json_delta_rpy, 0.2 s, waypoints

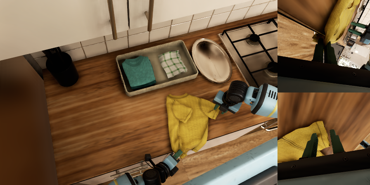R 567 -233 942, 0 0 -100, -78 -62 0, 30. L 431 35 922, 38 -79 -49, 22 -44 87, 5. Base. Camera 330 266 1944, 40 -13 -91, -29 -96 1

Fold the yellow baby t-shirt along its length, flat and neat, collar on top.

{"right": {"position": {"x": 0.2, "y": 0.1, "z": -0.8}, "rotation": {"roll": 0.3, "pitch": 0.0, "yaw": 0.1}}, "left": {"position": {"x": -0.1, "y": -0.1, "z": 0.1}, "grip": 0.02}}
